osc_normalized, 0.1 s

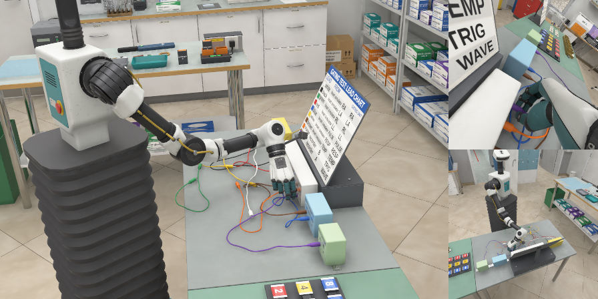R 484 -421 38, 10 -7 -99, -55 -84 0, 5, tips 15 36 124, 24 58 125, 5 55 125, -10 41 62, -21 39 56. Base. Camera -586 -1514 969, 53 72 -44, 79 -62 -6

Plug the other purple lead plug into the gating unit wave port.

[0.013, -0.004, 0.001, 0.000, 0.000, 0.000, 1.00, 0.000, 0.000, 0.000, -0.002, -0.009, -0.001, 0.000, 0.000, 0.000, 0.001, 0.000, -0.011, -0.003, 0.000, -0.010, 0.000, 0.000, 0.000]
